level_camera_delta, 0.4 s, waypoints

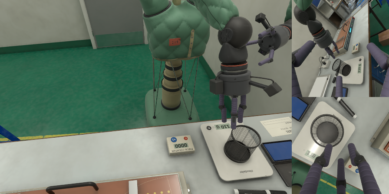R 234 415 324, 10 91 -40, -30 -36 -88, 36. L 359 322 562, -86 7 -51, -46 35 82, 102. Camera 1328, -4 69 73, 100 5 0

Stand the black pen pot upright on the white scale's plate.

R485443563500501500500 L499500500500500500500
